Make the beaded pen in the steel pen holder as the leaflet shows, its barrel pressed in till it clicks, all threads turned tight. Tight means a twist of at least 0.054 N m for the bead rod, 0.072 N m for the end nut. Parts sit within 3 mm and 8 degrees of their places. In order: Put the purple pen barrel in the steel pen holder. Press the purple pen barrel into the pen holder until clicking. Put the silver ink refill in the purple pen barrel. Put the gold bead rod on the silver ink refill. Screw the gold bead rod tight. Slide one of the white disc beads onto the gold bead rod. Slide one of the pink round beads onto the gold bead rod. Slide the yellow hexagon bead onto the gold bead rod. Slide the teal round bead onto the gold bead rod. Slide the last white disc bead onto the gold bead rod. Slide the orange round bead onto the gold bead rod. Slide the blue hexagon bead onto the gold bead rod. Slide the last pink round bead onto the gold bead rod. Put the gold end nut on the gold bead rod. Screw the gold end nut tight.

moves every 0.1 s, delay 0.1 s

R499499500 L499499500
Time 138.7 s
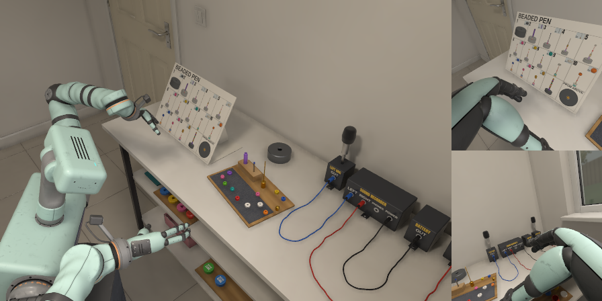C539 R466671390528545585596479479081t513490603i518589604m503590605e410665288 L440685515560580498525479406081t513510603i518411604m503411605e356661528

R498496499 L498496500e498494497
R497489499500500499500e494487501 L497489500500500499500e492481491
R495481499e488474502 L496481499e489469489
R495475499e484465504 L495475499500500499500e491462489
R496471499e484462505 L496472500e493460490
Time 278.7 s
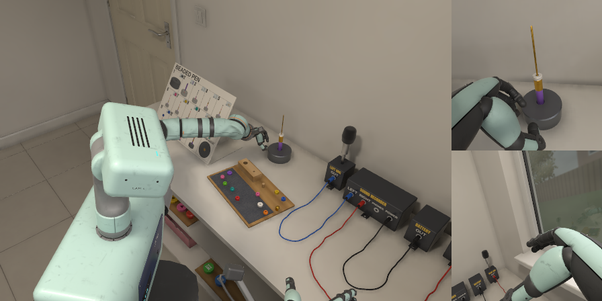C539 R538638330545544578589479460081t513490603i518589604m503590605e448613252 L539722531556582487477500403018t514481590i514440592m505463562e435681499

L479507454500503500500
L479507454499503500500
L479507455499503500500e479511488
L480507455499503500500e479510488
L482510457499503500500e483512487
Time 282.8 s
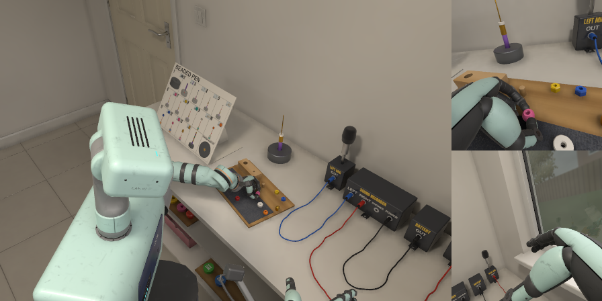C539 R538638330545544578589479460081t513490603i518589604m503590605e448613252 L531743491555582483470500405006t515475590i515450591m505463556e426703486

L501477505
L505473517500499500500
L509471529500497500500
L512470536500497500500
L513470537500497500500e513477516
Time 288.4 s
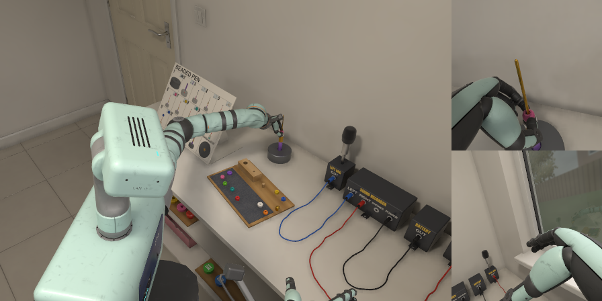C539 R538638330545544578589479460081t513490603i518589604m503590605e448613252 L558718552557582493488500401006t515475590i515449592m505463554e461679501

Lt500502500i500498500
Lt499503500i500498500
Lt499503500i499497500
Lt499506500i499492499m500500503
Lt499504500m500500505
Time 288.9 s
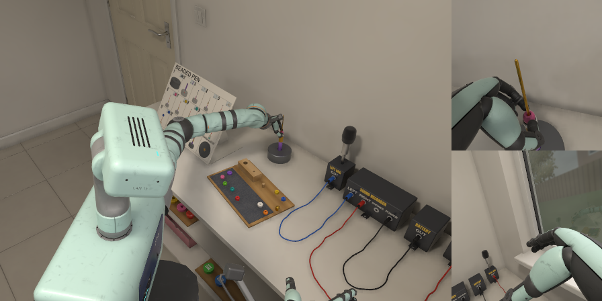C539 R538638330545544578589479460081t513490603i518589604m503590605e448613252 L558718552557582493488500401013t514480590i514445592m505463555e461679501

Lm500500505
Lm500500505
L494496500
L486494500
L480495494500501500500
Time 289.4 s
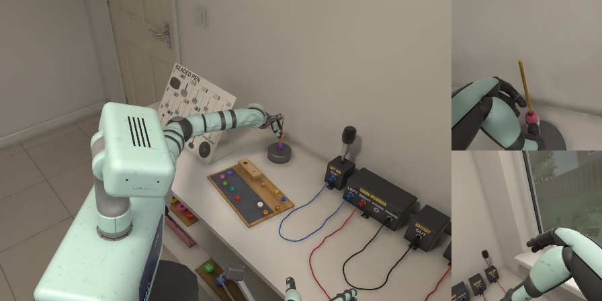C539 R539638330545544578589479460081t513490603i518589604m503590605e448613252 L555717552557582493488500401018t514482590i514440591m505463562e459678502

L478498484500502500500
L481503471500503500500
L487507459500504500500
L491510453500505500500
L492511451500505500500e482509496
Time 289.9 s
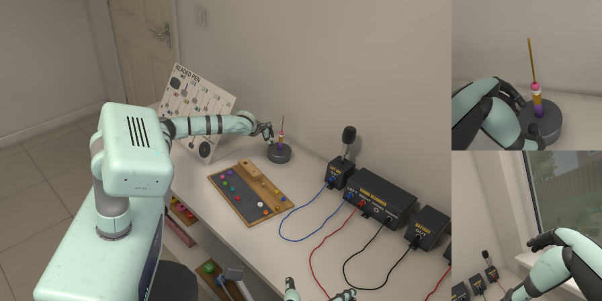C539 R538638330545544578589479460081t513490603i518589604m503590605e448613252 L547720535556582490482501402018t514482590i514440591m505463562e445680501

L491511450499505500500
L491511450499506500500
L491511451499506500500
L492511450499505500500
L494513454500505500500e495514494
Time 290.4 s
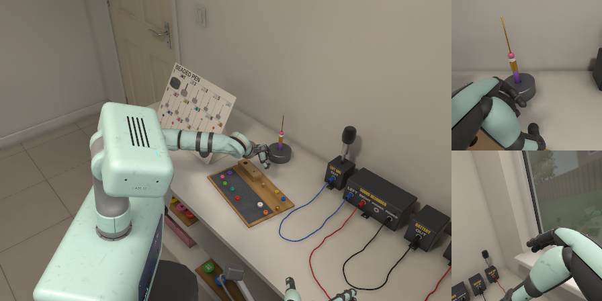C539 R538638330545544578589479460081t513490603i518589604m503590605e448613252 L542727509555582485473500404018t514482590i514440591m505463562e437688498

L496516460500505500500e499514494
L500518472e502516494
L503517486
L503512495
hold
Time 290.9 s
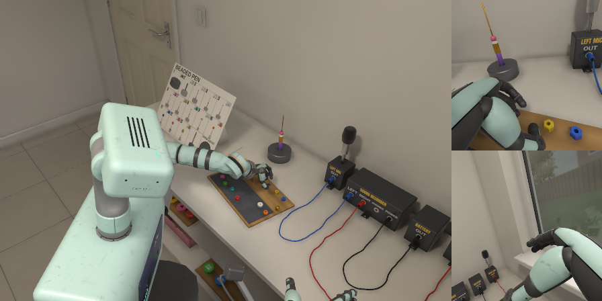C539 R538638330545544578589479460081t513490603i518589604m503590605e448613252 L543736496555582483469500405018t514482590i514440591m505463562e438695495

L500499500
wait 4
L499499500
hold
hold
hold
L504506498
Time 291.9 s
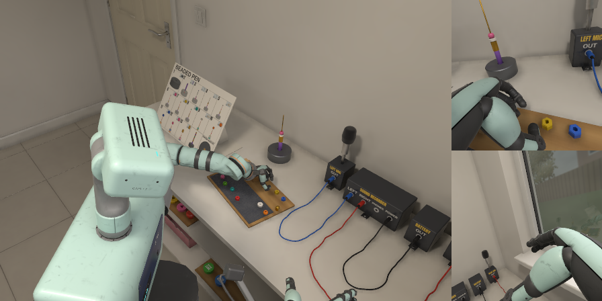C539 R538638330545544578589479460081t513490603i518589604m503590605e448613252 L543736496555582483469500405018t514482590i514440591m505463562e438695495

L509513496
L511515495
L510514496
L507511496
L505508497
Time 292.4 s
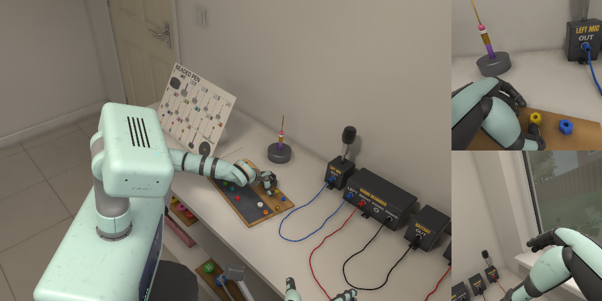C539 R538638330545544578589479460081t513490603i518589604m503590605e448613252 L548744495554582483469500405018t514482590i514440591m505463562e444702492

hold
L500499499
Lt500497500i500502500
Lt501495500i501504500
Li501504500
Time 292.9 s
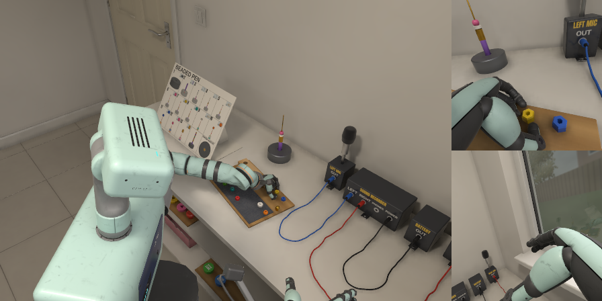C539 R538638330545544578589479460081t513490603i518589604m503590605e448613252 L549746494555582483469500405015t514480590i514442591m505463562e444703491

Li500504500
Lt500498500i500504500
Li500504500
Lt500498500i500504500
Lt500497500i500504500
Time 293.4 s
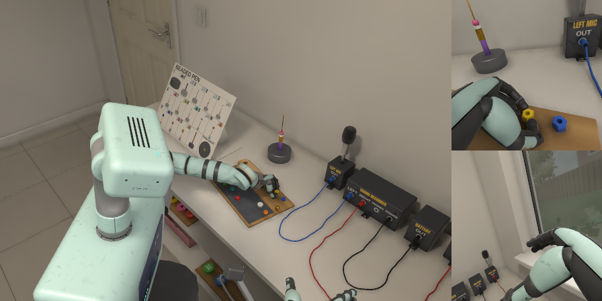C539 R538638330545544578589479460081t513490603i518589604m503590605e448613252 L549746494555582483469500405008t514476590i515448591m505463562e444703491

Lt500497500i500504500
Lt500501500i500501500
Lt500499499i500502499m500500499
Lt501497498i501503498m500500497
Lt501496498i501504498
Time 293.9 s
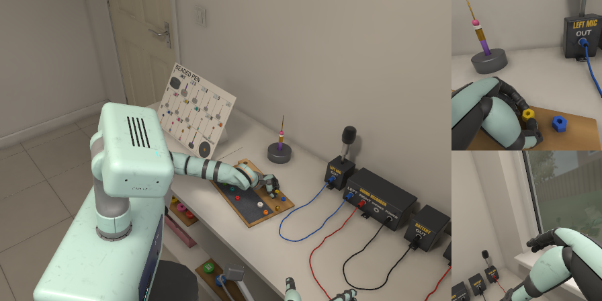C539 R538638330545544578589479460081t513490603i518589604m503590605e448613252 L549746494555582483469500405006t514475590i515449591m505463561e444703491

Lm500500497
Lt500497499m500500497
hold
Lm500500497
hold
L499494500e501494504
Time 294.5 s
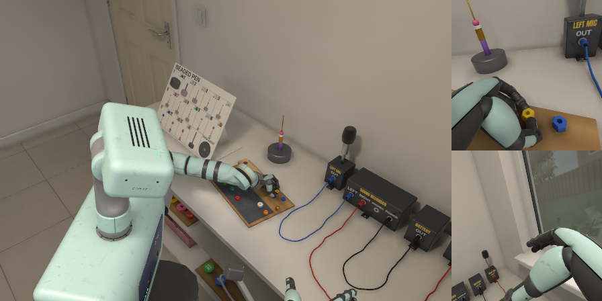C539 R538638330545544578589479460081t513490603i518589604m503590605e448613252 L549746494555582483469500405005t515474590i515450591m505463555e444703491

L499488500e501491505
L499480502
L499473508
L500468520500499500500
L502464531500498500500
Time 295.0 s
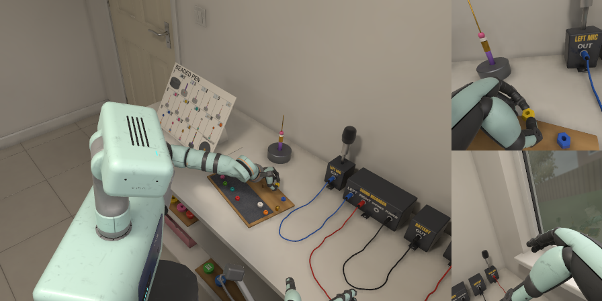C539 R538638330545544578589479460081t513490603i518589604m503590605e448613252 L549734499555582483470500405005t515474590i515450591m505463555e444695496

L502464537500498500500
L501463539500498500500e502471511
L501462539500497500500e503471510
L501463539500497500500e505473508
L502463538501497500500
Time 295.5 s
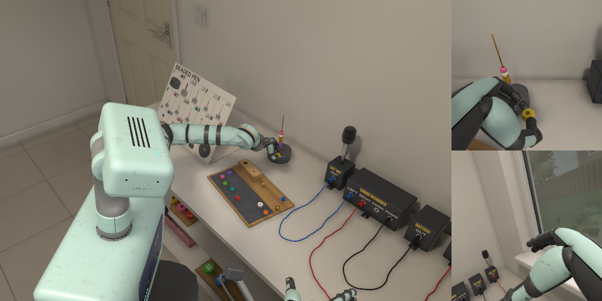C539 R538638330545544578589479460081t513490603i518589604m503590605e448613252 L551715520555582484474499403005t515474590i515450591m505463555e445680501

L502463539501497499500
L501465540501497499500
L501466540501497500500
L501470540500497500500
L501476539500497500500
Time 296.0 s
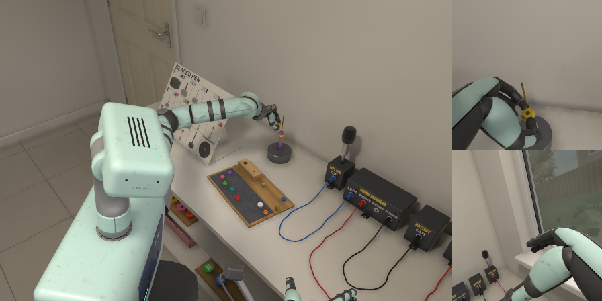C539 R538638330545544578589479460081t513490603i518589604m503590605e448613252 L552697542556582487479499402005t515474590i515450591m505463555e451670503

L501484531
L500491521
L499495511501499500500
hold
L499498499501499500500
